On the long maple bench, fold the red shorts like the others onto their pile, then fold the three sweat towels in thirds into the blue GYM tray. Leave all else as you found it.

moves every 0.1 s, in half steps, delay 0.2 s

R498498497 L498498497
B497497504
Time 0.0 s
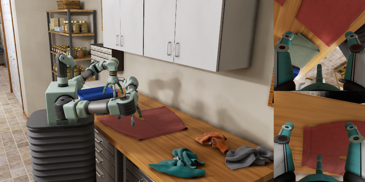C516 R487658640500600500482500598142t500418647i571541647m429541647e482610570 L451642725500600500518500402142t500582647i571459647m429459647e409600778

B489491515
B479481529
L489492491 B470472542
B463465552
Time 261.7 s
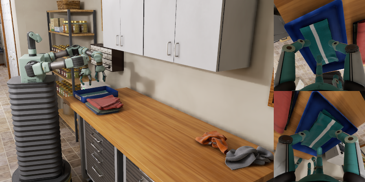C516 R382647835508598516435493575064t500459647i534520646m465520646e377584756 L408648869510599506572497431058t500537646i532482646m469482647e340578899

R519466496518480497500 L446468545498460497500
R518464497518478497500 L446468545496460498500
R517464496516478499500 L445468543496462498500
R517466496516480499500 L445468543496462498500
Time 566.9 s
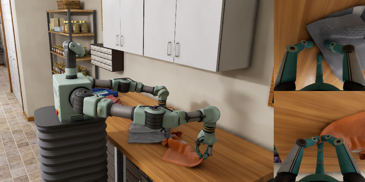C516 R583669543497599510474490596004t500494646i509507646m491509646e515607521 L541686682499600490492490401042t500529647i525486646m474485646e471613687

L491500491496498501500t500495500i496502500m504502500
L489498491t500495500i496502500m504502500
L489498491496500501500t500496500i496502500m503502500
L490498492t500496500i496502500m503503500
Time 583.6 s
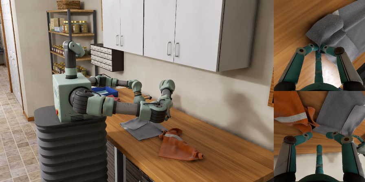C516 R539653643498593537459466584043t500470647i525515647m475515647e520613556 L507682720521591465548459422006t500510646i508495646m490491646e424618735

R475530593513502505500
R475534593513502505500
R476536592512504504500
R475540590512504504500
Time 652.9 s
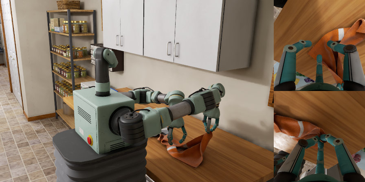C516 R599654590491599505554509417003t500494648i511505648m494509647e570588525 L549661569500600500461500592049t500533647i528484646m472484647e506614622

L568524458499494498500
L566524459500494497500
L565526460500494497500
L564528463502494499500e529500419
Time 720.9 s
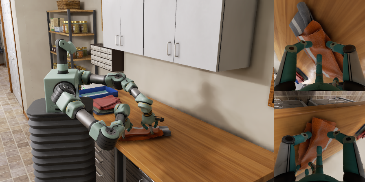C516 R476677631500584555497445584050t500467646i529517646m471517646e461637531 L520674637519588544512542410045t500531646i526485646m474484646e466600664

R497468500 L497472502
R498466504 L497472507
R497464507 L496470508
R497462507 L495470511
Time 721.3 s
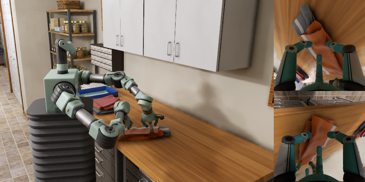C516 R476672629500584555497445584050t500467646i529517646m471517646e461635529 L520669635519588544512542410045t500531646i526485646m474484646e466597663

R497462509 L495470511
R497466509 L496474512
R497474509 L496478512
R497482507
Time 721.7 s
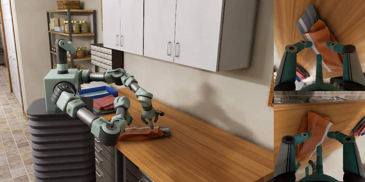C516 R476665630500584555497445584050t500467646i529517646m471517646e463632530 L520664637519588544512542410045t500531646i526485646m474484646e466593665

hold
hold
hold
hold
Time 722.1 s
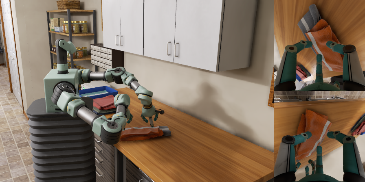C516 R476663631500584555497445584050t500467646i529517646m471517646e465630531 L520662638519588544512542410045t500531646i526485646m474484646e466591666

hold
R500498510494500499500t500491500i508504500m492505500 L498496511496502501500t500509500i508496500m492496500
R505496521489500498500t500482500i515509500m485509500 L499496520492502503500t500517500i515491500m484492500
R508494536483500500500t500480500i517510500m483510500 L501494533486500505500t500524500i522488500m478488500
R510494546478500500500t500487500 L503496542482500505500t500527500i524486500m476486500
R511494551476500500500 L506496547479500505500t500521500i519489500m481489500
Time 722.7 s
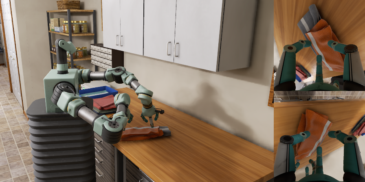C516 R476663632501585552497448585064t500459647i534520646m465520646e467629534 L520662639519589542511540409058t500538647i532482646m468482646e467591669

R514494551473498499500i503501500 L506496547477502506500
R513494550473498499500e547454589 L504496544477502506500
R512492548474498498500e541450591 L502496545477502506500i502499500
R512492548474500498500 L504496544480500507500
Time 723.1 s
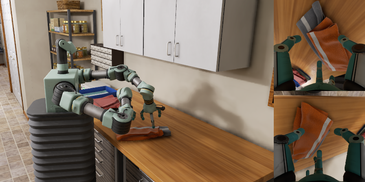C516 R479663640500592539497461592091t500447647i546527646m454527646e477624549 L521662646515594530510529405113t500565647i555468647m444468647e469589683

R513494550474500498500 L505496545479500508500
R513496550474498498500 L505496545479500508500
R511494551474498498500 L505496545477502506500
R511494551476498500500 L505496545479502505500
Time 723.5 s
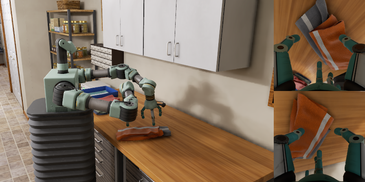C516 R482662649501597523496477597091t500447647i547527646m453527646e484615566 L522662654511598517508516402116t500567647i557467647m443467647e469590696

R511494551476500500500 L505496545479502505500
R513494550474500498500 L505496545480500507500
R514494549474500498500 L504496544479500508500
R513494547474498498500 L504496544479500508500
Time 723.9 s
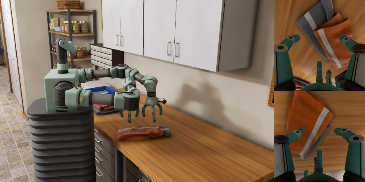C516 R484662658501600506495494600091t500447647i547527646m453527646e486607584 L524661662508600502507502400116t500567647i557467647m443467647e468593709

R512496545476498500500 L504496541479502505500
R510496539480498499500 L504496534483502504500
R506496530484500499500 L501498526488500504500
R502496513 L499498513492500503500
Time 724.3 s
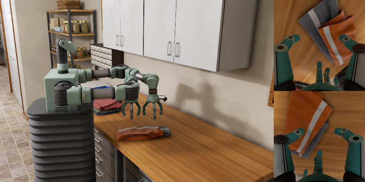C516 R487661667501599489494511599091t500447647i547527646m453527646e485600603 L525661670503599488506488401116t500567647i557467647m443467647e466596718

hold
hold
hold
hold
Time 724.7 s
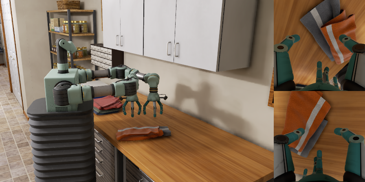C516 R488661671502598482494518598091t500447647i547527646m453527646e482597611 L526661674501598482506482402116t500567647i557467647m443467647e465597722

R497498500
hold
L496496498
R498498497 L497496495
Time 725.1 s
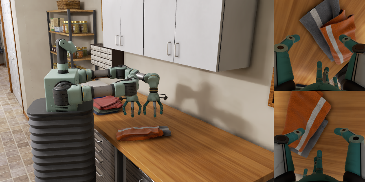C516 R488661670502598482494518598091t500447647i547527646m453527646e482597611 L526661674501598482506482402116t500567647i557467647m443467647e465597722

hold
L497498495
hold
hold
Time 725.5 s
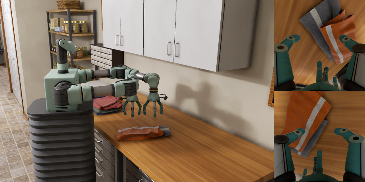C516 R488661671502598482494518598091t500447647i547527646m453527646e482597611 L526661673501598482506482402116t500567647i557467647m443467647e465597721

hold
R497504495t500492500i507504500m493504500 L497504495t500508500i507496500m493496500
R494512492t500487500i511507500m489506500 L498510494502500499500t500510500i509495500m491494500
R495522489501498502500 L497522492503500500500
R495530489 L499528491504500499500
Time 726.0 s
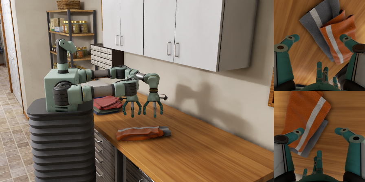C516 R488662670502598482494518598098t500443647i549528646m451528646e482598611 L526662673501598482506482402124t500570647i560465647m440465647e465597721

R495534489503500500500 L498534490
R493536490503500500500 L498534490504500499500
R494536492 L497534492
R495534493 L498532494503500500500
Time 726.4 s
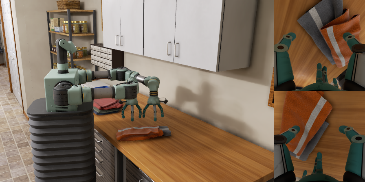C516 R488668669501599483493517598116t500434647i557533646m443533646e483602609 L526668672501599484506484401137t500577647i566462647m434461647e465600719

R495534493 L498534497503498500500
R497534495502500499500 L496534498
R498536497 L496536498
R497534500 L496534498
